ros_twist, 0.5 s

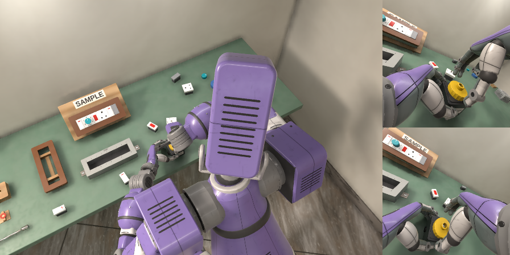R 440 3 87, 0 0 -100, 96 -28 0, 72, tips 12 -1 123, 23 86 126, 6 86 125, -10 41 66. L 439 16 34, 2 -89 -46, -100 -3 0, 56, tips 16 -9 124, 21 -80 126, 3 -80 126, -13 -81 122. Base. Camera -155 229 1210, 47 -24 -85, -49 -87 -2

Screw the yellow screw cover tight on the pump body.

right_twist: {linear: {x: -0.007, y: -0.005, z: 0.001}, angular: {x: 0.00, y: 0.01, z: 0.68}}
right_gripper: {position: 0.064}
right_thumb: {thumb_x: 0.002, thumb_y: 0.005, thumb_z: 0.001}
right_index: {index_x: 0.000, index_y: 0.000, index_z: 0.000}
right_middle: {middle_x: 0.000, middle_y: 0.000, middle_z: 0.000}
right_ring: {ring_x: 0.000, ring_y: 0.000, ring_z: 0.000}
left_twist: {linear: {x: 0.000, y: 0.000, z: 0.000}, angular: {x: 0.00, y: 0.00, z: 0.00}}
left_gripper: {position: 0.041}
left_thumb: {thumb_x: 0.000, thumb_y: 0.000, thumb_z: 0.000}
left_index: {index_x: 0.000, index_y: 0.000, index_z: 0.000}
left_middle: {middle_x: -0.001, middle_y: 0.001, middle_z: -0.002}
left_ring: {ring_x: 0.000, ring_y: 0.000, ring_z: 0.000}
cmd_vel: {linear: {x: 0.000, y: 0.000}, angular: {z: 0.000}}
